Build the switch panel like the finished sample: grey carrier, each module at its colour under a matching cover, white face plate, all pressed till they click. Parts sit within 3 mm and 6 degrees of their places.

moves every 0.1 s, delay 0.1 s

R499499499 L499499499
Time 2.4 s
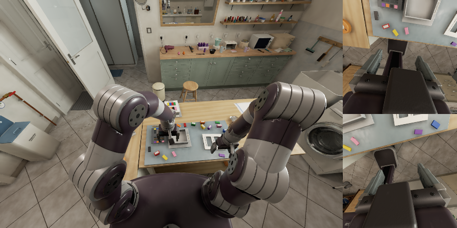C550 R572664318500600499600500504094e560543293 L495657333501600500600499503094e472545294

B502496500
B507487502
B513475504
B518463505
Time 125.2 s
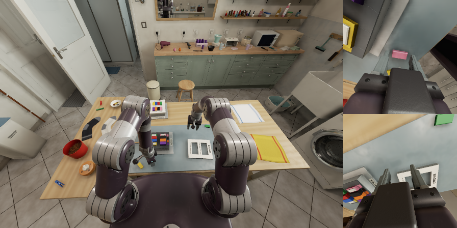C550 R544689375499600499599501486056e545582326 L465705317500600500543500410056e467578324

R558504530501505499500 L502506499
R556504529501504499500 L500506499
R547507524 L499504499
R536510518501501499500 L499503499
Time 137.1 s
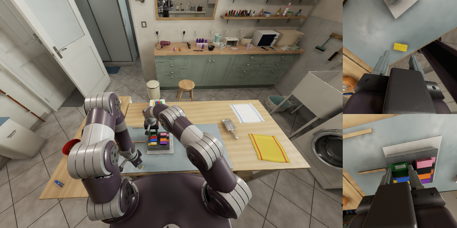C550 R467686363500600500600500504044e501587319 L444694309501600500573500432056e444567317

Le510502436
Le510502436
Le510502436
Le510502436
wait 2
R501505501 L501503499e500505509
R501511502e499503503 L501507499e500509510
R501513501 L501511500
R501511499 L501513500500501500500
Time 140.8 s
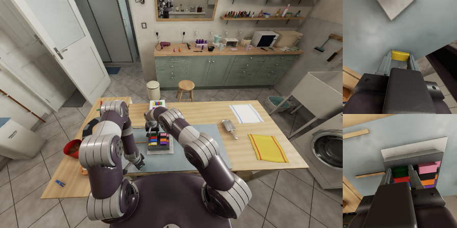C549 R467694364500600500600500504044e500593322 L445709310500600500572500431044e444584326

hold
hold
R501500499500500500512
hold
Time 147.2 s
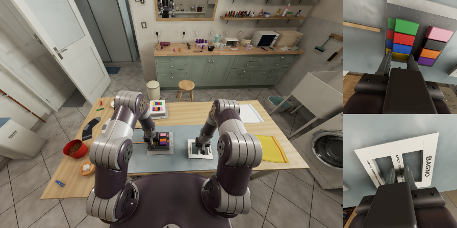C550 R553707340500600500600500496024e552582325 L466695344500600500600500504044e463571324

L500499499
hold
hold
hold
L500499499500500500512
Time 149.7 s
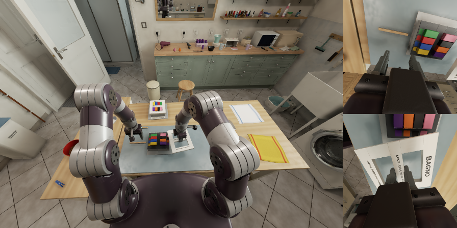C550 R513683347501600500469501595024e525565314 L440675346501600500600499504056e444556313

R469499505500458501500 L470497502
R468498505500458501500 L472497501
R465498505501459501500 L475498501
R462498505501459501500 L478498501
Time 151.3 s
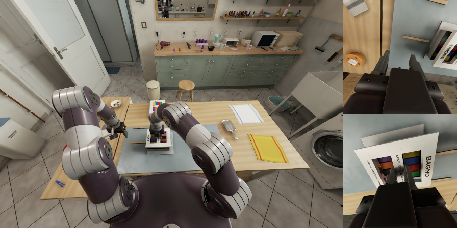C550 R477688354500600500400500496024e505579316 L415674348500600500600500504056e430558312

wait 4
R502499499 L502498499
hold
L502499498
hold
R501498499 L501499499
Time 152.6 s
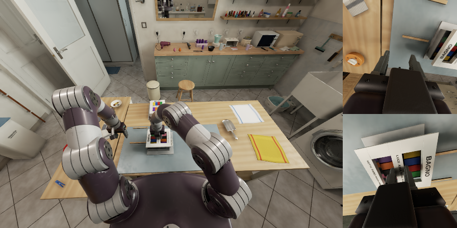C550 R477690354500600500400500496024e505581317 L416674347500600500600500504056e430557312

R501508499
hold
hold
hold
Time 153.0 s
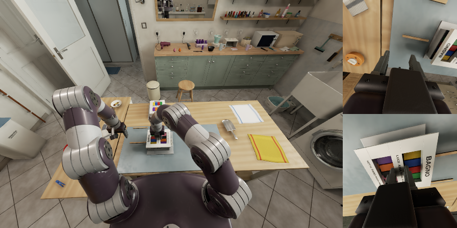C549 R477690355500600500400500496024e504581318 L415674348500600500600500504056e430558313

hold
R501502499
R501496499
R501495499
R502496498
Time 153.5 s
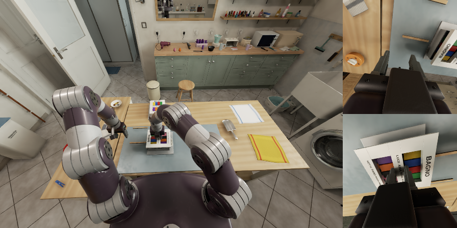C550 R477690354500600500400500496024e505580316 L416674348501600500600499504056e430558312

R502500497
R501503498
R501505499
R501507500
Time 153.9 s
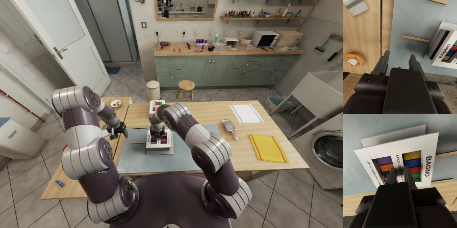C550 R477690353500600500400500496024e505580317 L416674348500600500600500504056e430557312

R501508500
hold
hold
hold
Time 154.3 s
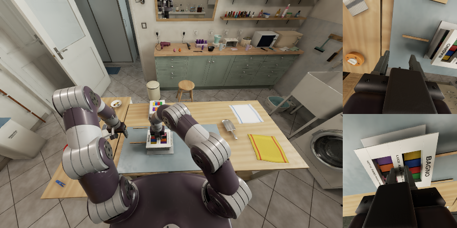C549 R477690354500600500400500496024e504581318 L415674348500600500600500504056e430558313

R501506499
R502504499
R502503499
R502502498500501500500
hold
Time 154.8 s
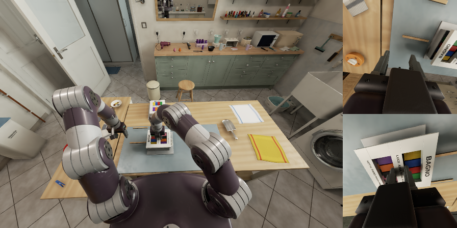C550 R477690354500600500400500496024e505581317 L416674348501600500600499504056e430558312

R502502498500502500500
R501502499
R501502498
R502502499
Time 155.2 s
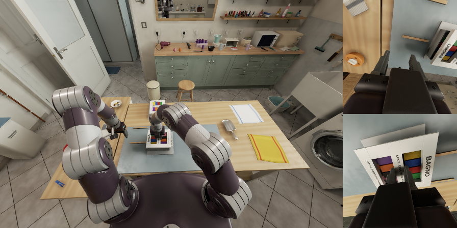C550 R477690354500600500400500498024e504581317 L416674348500600500600500504056e430558312

hold
R502502498
hold
R503502497
R502502497
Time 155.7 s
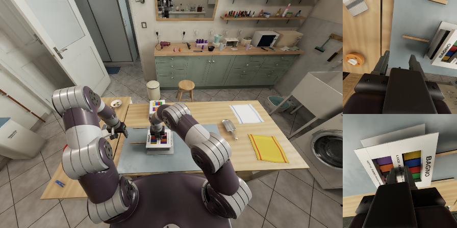C550 R477690353500600500400500498024e505580317 L416674348500600500600500504056e430558312

R501502496
R500502497
hold
R499502499
hold
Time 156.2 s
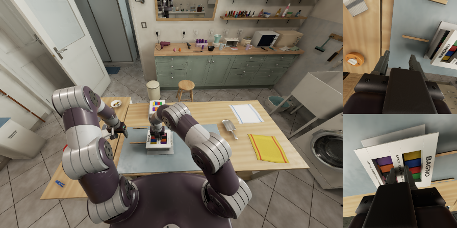C550 R477690353500600500400500498024e504580316 L416674348500600500600500504056e430558312

R500502501
R500502501
R501502501
R503501499
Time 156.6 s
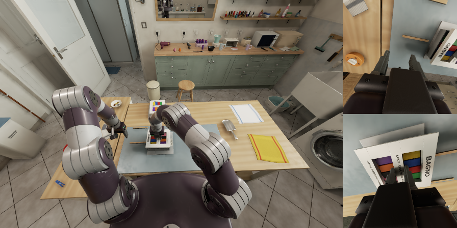C550 R476691354500600501400500498024e504581317 L416674348500600500600500504056e430558312

R503501498500500500500
R503501498
R503502498500499499500
R502502498500499500500
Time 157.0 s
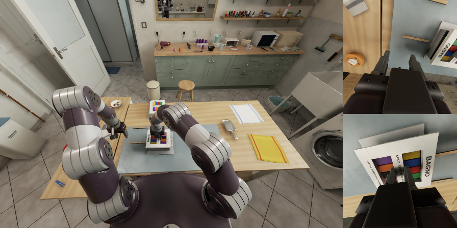C550 R477691354499600501400499497024e505581317 L416674348501600500600500504056e431558312

R501502499501500501500
R501501500501500502500
R500502500501500502500
R500504500502500502500
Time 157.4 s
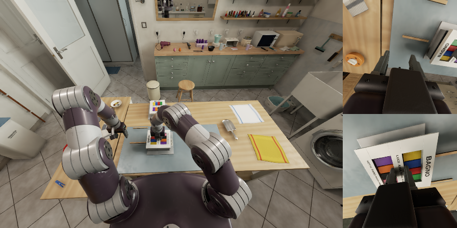C550 R477692354497600502400497496024e505581317 L416674347500600500600500504056e430557312

R500505500502500502500
R500507500
hold
R500508500
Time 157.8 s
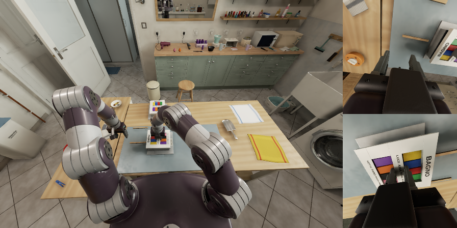C549 R476693354496600503400496496024e505582318 L415674348500600500600500504056e430558313

R500509500501501501500
R501509499500501500500
hold
R501509498500501500500
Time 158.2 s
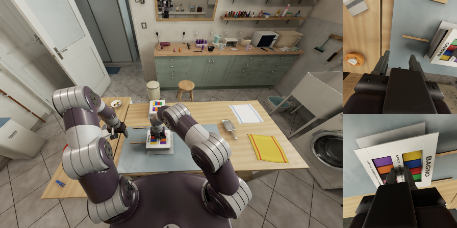C549 R476693355497600503400498497024e504582318 L415674348500600500600500504056e430558313

R501499500500500500500
hold
hold
hold
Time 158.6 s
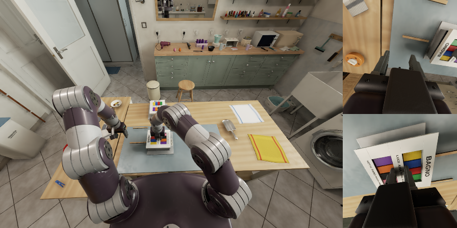C550 R477692354498600502400498496024e505582317 L416674348501600500600499504056e430558312

hold
R501500500500500500510
R501500500500500500508
hold
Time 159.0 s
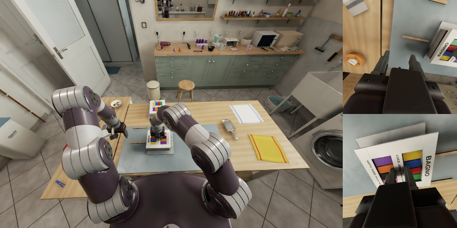C550 R477693354498600502400498496034e505582317 L416674348500600500600500504056e431558312

hold
hold
hold
R500500499500500501468
hold
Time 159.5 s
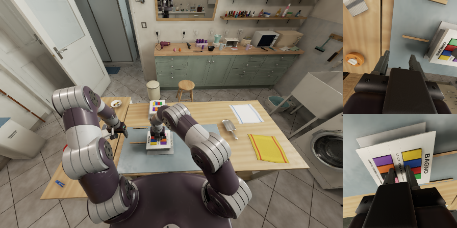C550 R477693354498600502400498496017e504582317 L416674348500600500600500504056e430558312

hold
hold
R502500499
R502503499
R502506498
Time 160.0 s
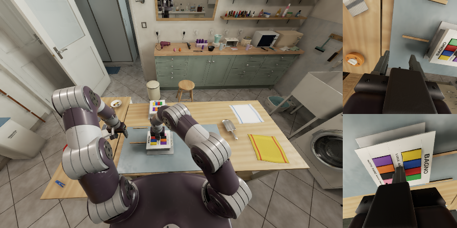C550 R477693354497600502400498496000e505582317 L416674347500600500600500504056e430557312

R502507498
R502510498
R502512498
R502514498
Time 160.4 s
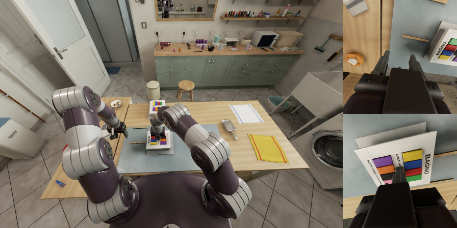C549 R476694355497600502400497496000e504583318 L415674348500600500600500504056e430558313

R502516497
R502512498
R502501498
R501493499
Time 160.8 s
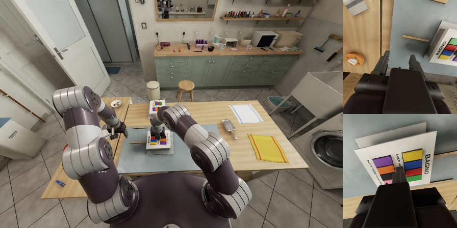C549 R476694355497600502400498496000e504583319 L415674348500600500600500504056e430558313

R501492499
hold
R501497498501500500500
hold
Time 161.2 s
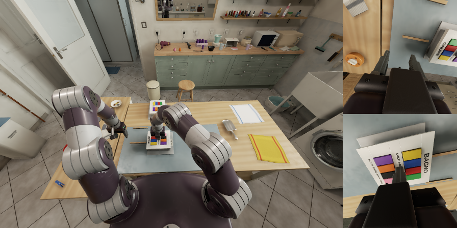C550 R477692354497600502400498496000e505581316 L416674347500600500600500504056e431557311

hold
hold
R501489500500503500540
R501478499500508501540
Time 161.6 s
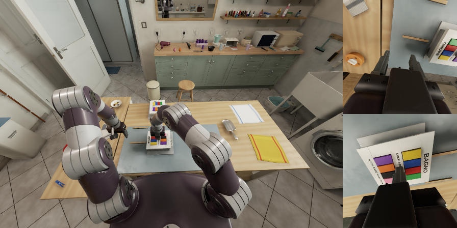C550 R477692354498600502400498496000e505581316 L416674347501600500600500504056e431558312

R504470498500519501540
R508467499499530500528
R517474499499538500500
R527485499499541500500
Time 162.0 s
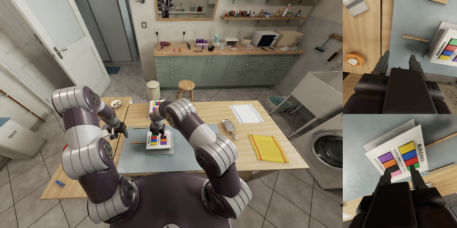C550 R478680354498600503403497524055e508572313 L416674348501600500600499504056e430557312

R530493499499541500500
R530497499499541500500
R529498499499542500500
R528498499499542500500
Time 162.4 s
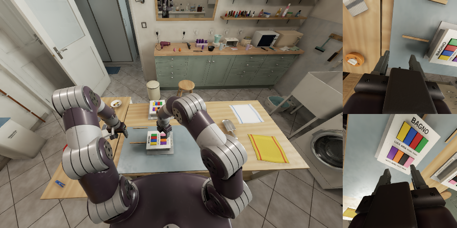C550 R490676354499600503436497577055e515566312 L416674348501600500600499504056e430558312

R528498499500541500500
R528498499500541500500
R527498499499541501500
R527498499499541501500
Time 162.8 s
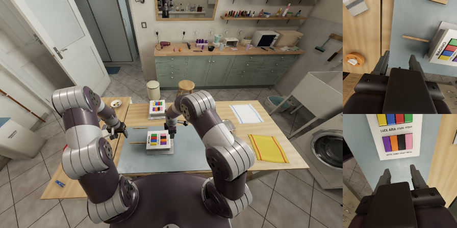C550 R503675354500600503503497600055e523563313 L416674348501600500600499504056e430558312

R527498499499542500500
R527498498499542500500
R529498498499541500500
R530498498499541500500
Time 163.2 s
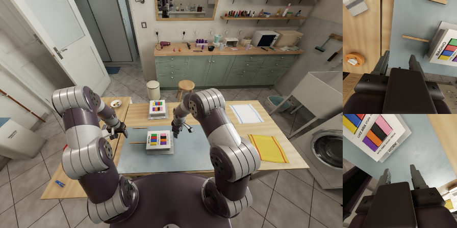C550 R513674353501600501556498583055e527561313 L415674348501600500600499504056e430558312

R532498499500541500500
R534498499500539500500
R532498499500533500500
R527498499499526500500
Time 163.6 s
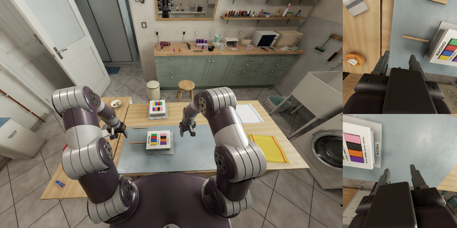C550 R529674353500600500596499528055e537559313 L415674348501600500600499504056e430558312

R520498498499518500500
R513498499500510500500
R507499499500504500500
hold
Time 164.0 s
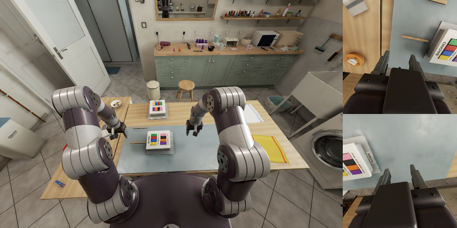C550 R536673353500600500600500505055e540559313 L415674348500600500600500504056e430558312

hold
hold
hold
hold
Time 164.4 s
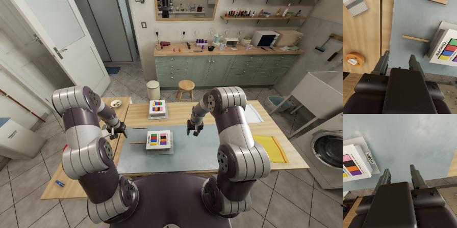C550 R537673353500600499600500504055e541559313 L415674348500600500600500504056e430558312

hold
hold
hold
hold
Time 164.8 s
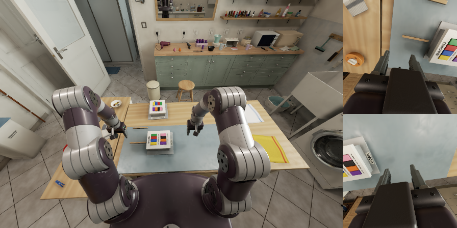C550 R537673353500600499600500504055e541559313 L415674348500600500600500504056e430558312

hold
hold
hold
hold
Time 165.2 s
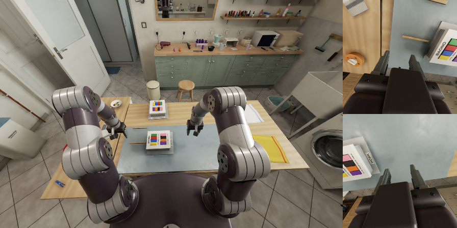C550 R537673353500600499600500504055e541559313 L415674348500600500600500504056e430558312

done
